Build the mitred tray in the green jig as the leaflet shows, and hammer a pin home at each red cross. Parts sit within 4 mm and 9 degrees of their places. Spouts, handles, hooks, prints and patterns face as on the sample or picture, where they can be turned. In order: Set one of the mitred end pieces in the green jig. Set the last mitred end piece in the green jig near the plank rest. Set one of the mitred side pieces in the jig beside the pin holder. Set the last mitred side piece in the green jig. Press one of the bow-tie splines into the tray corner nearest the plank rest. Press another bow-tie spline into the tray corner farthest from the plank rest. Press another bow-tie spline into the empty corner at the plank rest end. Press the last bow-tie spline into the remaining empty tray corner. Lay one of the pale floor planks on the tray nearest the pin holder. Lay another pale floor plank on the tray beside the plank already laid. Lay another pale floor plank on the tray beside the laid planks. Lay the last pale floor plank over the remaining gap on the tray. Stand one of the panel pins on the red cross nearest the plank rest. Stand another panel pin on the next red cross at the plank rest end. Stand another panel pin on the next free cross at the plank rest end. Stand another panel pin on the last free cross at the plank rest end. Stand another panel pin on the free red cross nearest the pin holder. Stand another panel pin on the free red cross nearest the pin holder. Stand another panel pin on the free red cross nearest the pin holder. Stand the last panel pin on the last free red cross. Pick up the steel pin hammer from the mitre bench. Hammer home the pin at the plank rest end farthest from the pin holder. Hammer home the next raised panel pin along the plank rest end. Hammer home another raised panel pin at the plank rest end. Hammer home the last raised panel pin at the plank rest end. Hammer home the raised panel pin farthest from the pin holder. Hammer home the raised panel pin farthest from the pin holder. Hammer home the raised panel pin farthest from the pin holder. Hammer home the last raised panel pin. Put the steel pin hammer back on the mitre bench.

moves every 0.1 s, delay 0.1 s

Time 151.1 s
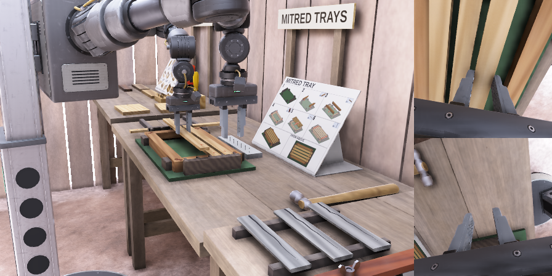C515 R516566495500600500406500466032e505484438 L478589596499600501408500462029e461494647

L499517500
L500512498
L500508498499500499500
L501505499
L501504500499500499500
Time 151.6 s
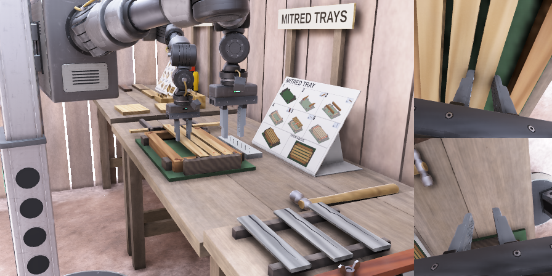C515 R516566495500600500406500466032e505484438 L478596595500600501408500462029e461499646

L501504501
L501503501499500500500
hold
hold
hold
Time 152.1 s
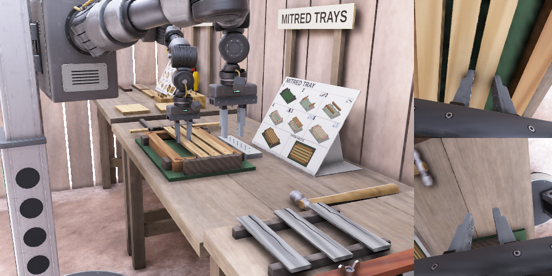C515 R516566495500600500406500466032e505484438 L478597595500600500408500462029e461500647

L500501500500500499510
L499501500500500499504
hold
hold
L500495500
L499488500
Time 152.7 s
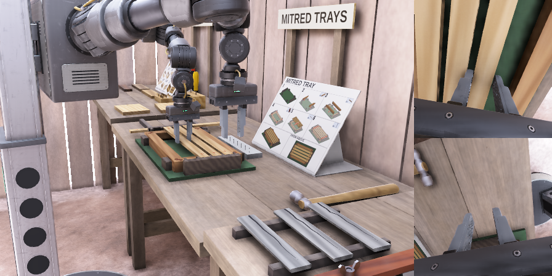C515 R516566495500600500406500466032e505484438 L478597595501600500408500462033e461501647

L499479501
L499473504500502500500
L495472519500511500500e491473517
L489476536500521501503
L486484547500527500500
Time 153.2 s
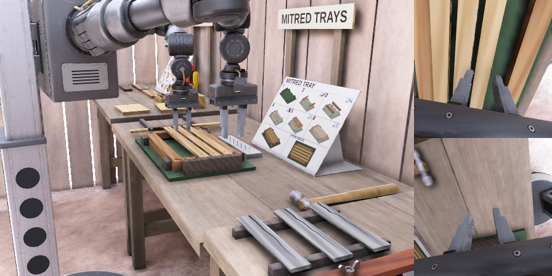C515 R516566495500600500406500466032e505484438 L476586600501600500404501471033e459492651

L485491550500529500505
L485493551500529500500
L485493550500530500500
L485493550501530500500e467487537
L485493550501530500503e465487535
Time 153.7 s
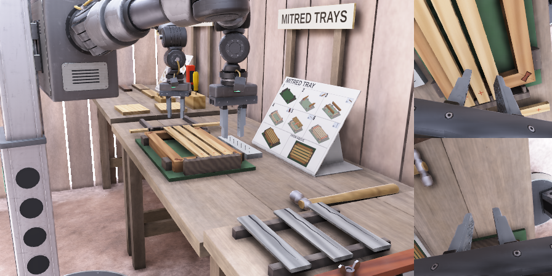C515 R516566495500600500406500466032e505484438 L468581626501600499403501523038e445485673

L485492551500530500500e461489535
L485493551500530500500e460492533
L484493552501530500500e460493529
L485493551501530500503e460492525
L485493549500529500500
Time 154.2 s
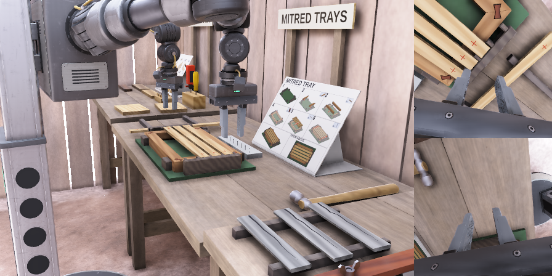C515 R516565495500600500406500466032e505484438 L460577652501600500428501569044e425479690

L486494547500528500500
L489495538501523500500
L493496527501516500500
L496498514501509501500
L498499506500504500500
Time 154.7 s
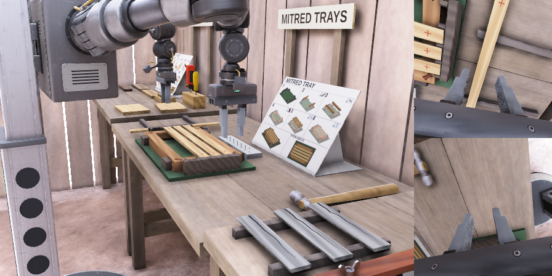C515 R516565496500600500406500466032e505484438 L454574671501600500459500591044e408478698

hold
L500499500500500500500
hold
hold
L505508501
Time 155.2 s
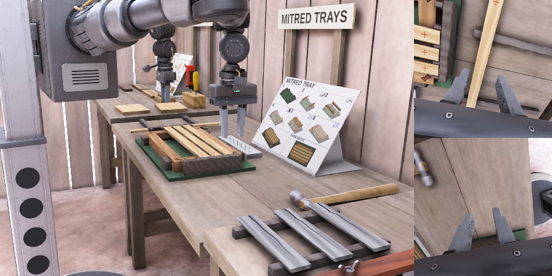C515 R516565495500600500406500466032e505484438 L454574672500600500461500592044e406477699

L509517503
L514528506
L519535508
L521540508e523524493
L521540508501501500500
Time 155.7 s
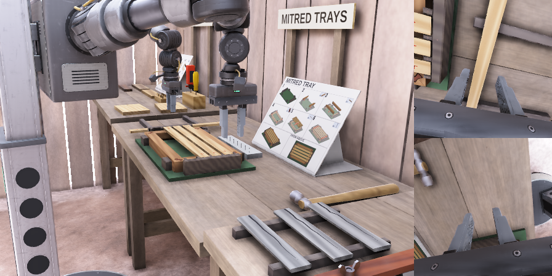C515 R516565495500600500406500466032e505484438 L461586674500600500461500592044e412484698

L517535506
L512528504
L506522503
L502517502
L500510500
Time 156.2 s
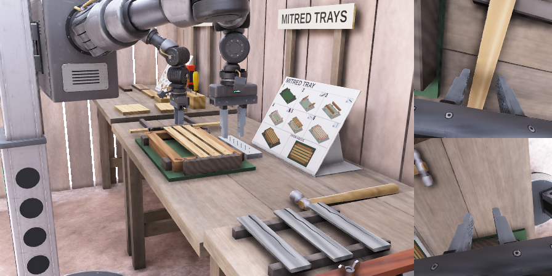C515 R516566495500600500406500466032e505484438 L467602677499600500462499593044e421495694

hold
hold
L500499500500500500474
hold
hold
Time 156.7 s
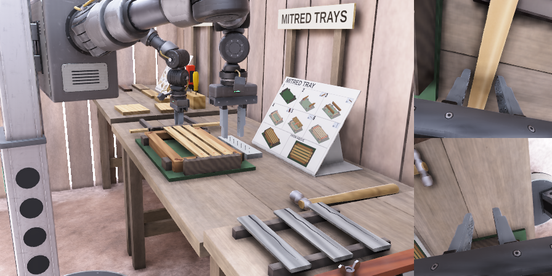C515 R516566495500600500406500466032e505484438 L467604677500600500462499593034e422497694

hold
hold
hold
L500488500
L500475497500501500500
L500466485500508500500
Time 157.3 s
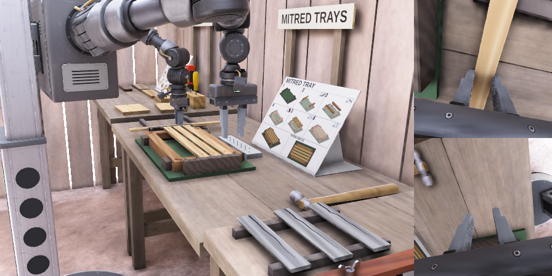C515 R516566495500600500406500466032e505484438 L467601677500600500462500593029e421496694

L499466470500516500500
L500477455500523500500e516480487
L500490446500528500500e525488481
L500499442500531501500e532494475
L500500441499531501500e532497474
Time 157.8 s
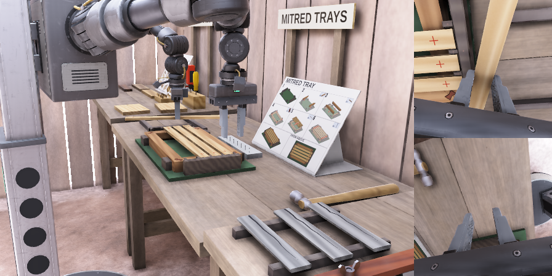C515 R516566495500600500406500466032e505484438 L467589657500600501498499600029e426486690

L500499442499530500500e532498471
L499499441499531500500e533498467
L499499442500531500500
L500498442500531500500
L500499441500531500500
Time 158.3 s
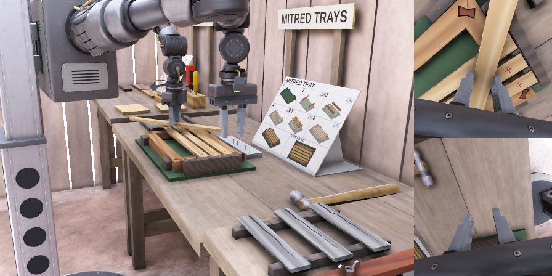C515 R516566495500600500406500466032e505484438 L468589627500600501551499586029e444485674

L500499441500530500500
L499499442499530500500
L499499445499529500500e522498452
L499499457500523500500
L500499471500516500500
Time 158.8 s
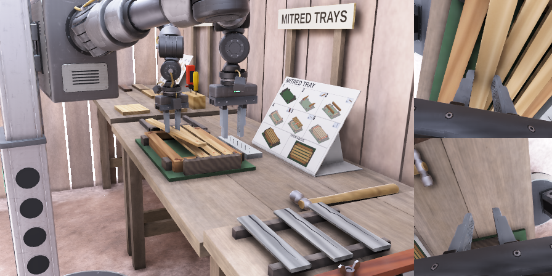C515 R516566495500600500406500466032e505484438 L468589598500600500588500548029e458485650

L501499484499508500500
L500500494499503500500
L500500499500501500500
hold
hold
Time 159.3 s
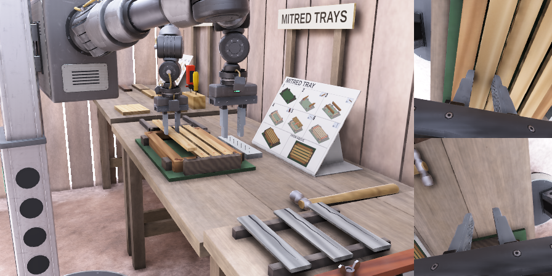C515 R516565496500600500406500466032e505484438 L468589592500600500593500538029e461485642

hold
L500508498499500500500
L500516497498500499500
L500517498498500499500
L500513500
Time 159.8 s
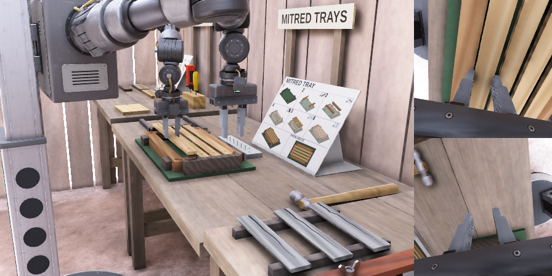C515 R516566495500600500406500466032e505484438 L468593591501600499593500538029e462489642

L500508501500500501500
L499506502501500501500
L500505502
L500505501502500500500
hold
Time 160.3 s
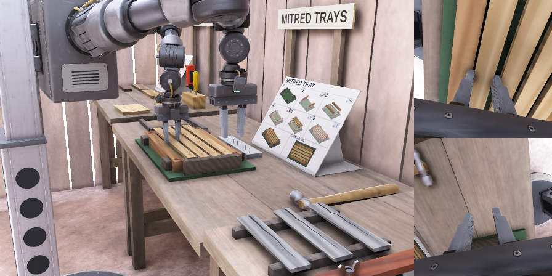C515 R516565495500600500406500466032e505484438 L468597592500600500592500538029e462492642

hold
hold
L499501500500500501510
L499501500500500501504
hold
L500500500500500500500
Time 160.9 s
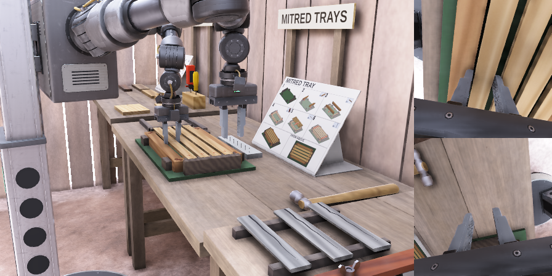C515 R516566495500600500406500466032e505484438 L468597591500600500593500538033e463492641

L499495500
L499488500
L500479501
L503473503500500500497
L515476515
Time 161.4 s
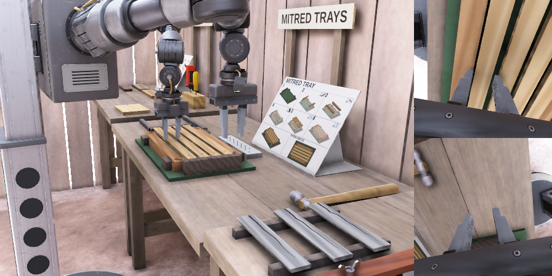C515 R516566495500600500406500466032e505484438 L468591592500600500593500538033e462489641

L527485529500500500494
L535495539e490491523
L537502541500500500497
L537504540
L537505540500500500497
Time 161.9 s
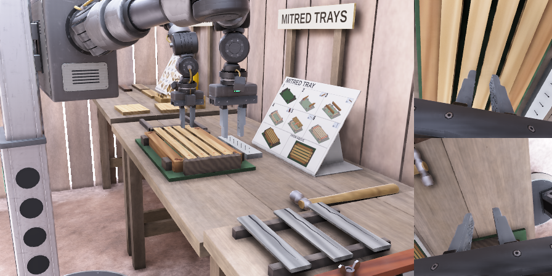C515 R516565496500600500406500466032e505484438 L483587608500600500593500538024e458482650

L537504541
L537505541500500499497
L537505541
L537505540500500500497
L536505539e505517495
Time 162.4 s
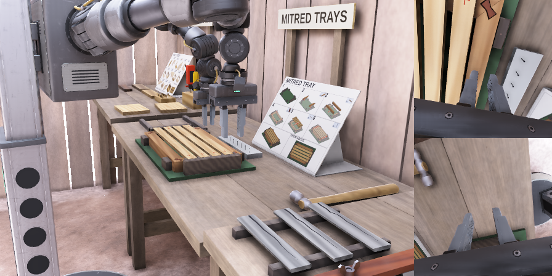C515 R516565495500600500406500466032e505484438 L502589629500600500593501538015e456486655

L534507536e506520493
L523512525501500499500e506522494
L513515513e505522496
L505512505
hold
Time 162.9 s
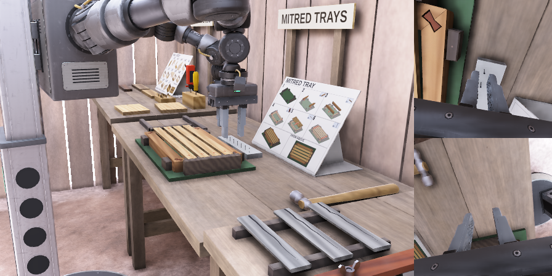C515 R516566495500600500406500466032e506483438 L514594642500600500593500538015e459495652

L501500500
hold
hold
hold
L501508499
L501516499
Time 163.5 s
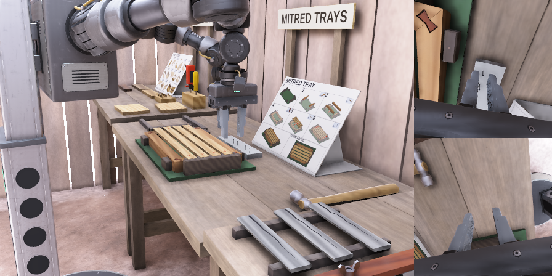C515 R516566495500600500406500466032e505484438 L514595642500600500593500538015e459497652

L501520499499500500500
L501518500
L500511500
L499504500
hold
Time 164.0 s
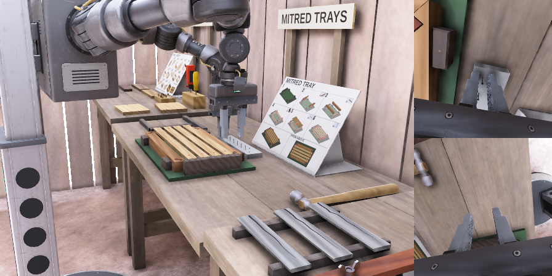C515 R516566495500600500406500466032e505484438 L515603642500600499593500538015e460504650

L500500500500500500485
hold
hold
hold
hold
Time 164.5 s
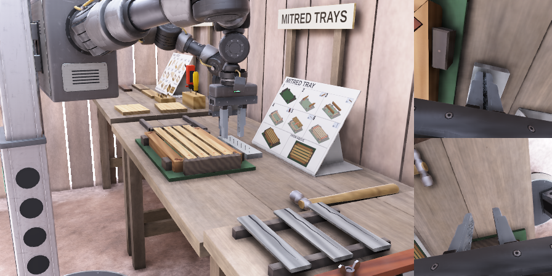C515 R516566495500600500406500466032e505484438 L515603642500600499593500538003e460504649

hold
L500492500
L500482500
L499469501
L493463502
L478465504
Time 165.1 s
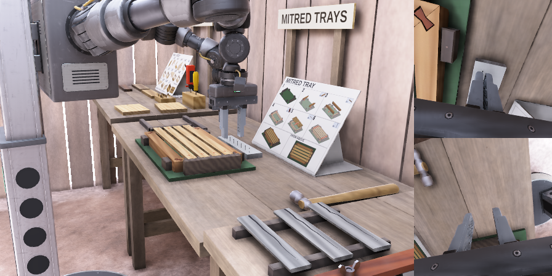C515 R516566495500600500406500466032e505484438 L514595642500600500593500538003e459499651

L461475507
L450486509
L445493510
L444497510
L447499509
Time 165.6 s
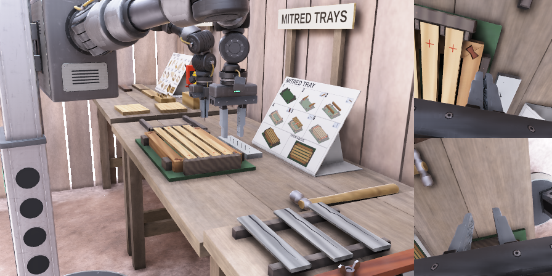C515 R516565495500600500406500466032e505484438 L493585646501600500593500538003e447486670

L461505506
L476509504
L489509502
L495505501
hold
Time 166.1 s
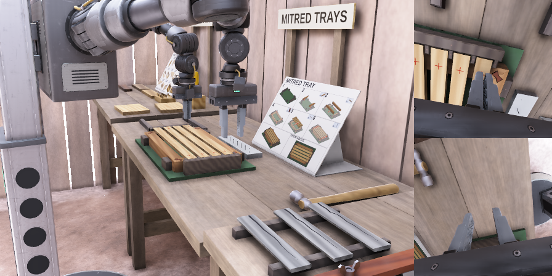C515 R516566495500600500406500466032e505484438 L478587648500600499593500538003e437486681

hold
hold
hold
L502506497498499498500
L503510494497499497500
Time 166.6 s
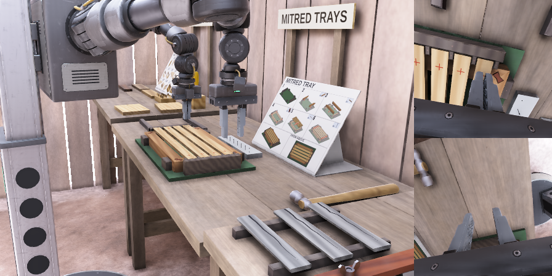C515 R516566495500600500406500466032e505484438 L478588648500600499593500538003e437486681

L502512495497500498500
L501510498
L500510500
L500513500
L500517500
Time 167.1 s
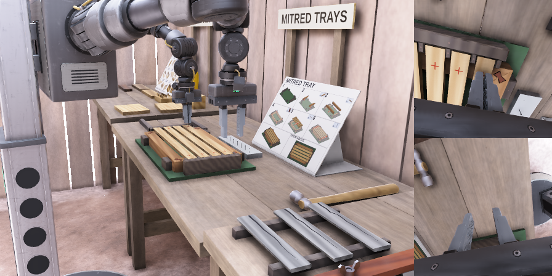C515 R515565495501600500406501466032e505484438 L479591647503600496592499538003e436490682

L500518500
hold
L500513500
hold
hold
L500507500
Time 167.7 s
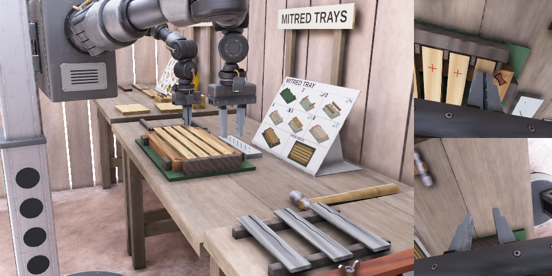C515 R515565495501600500406501466032e505484438 L479593646503600496592499538003e437492682

L500502500500500500510
L500501500
hold
hold
L500498500
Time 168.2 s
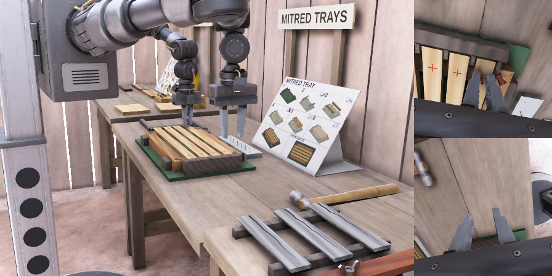C515 R516566495500600500406500466032e505484438 L479594646503600496592499538013e437492682

L500489500
L504479499
L518474495
L533477490501500501500e520483476
L545488486e531492464
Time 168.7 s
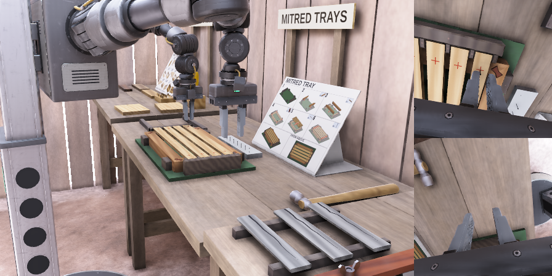C515 R516565495500600500406500466032e505484438 L481587646503600496592499538013e437487681

L550500484502500502500
L553506484502500501500
L551508484502500500500
L545513486502500500500
L537520489
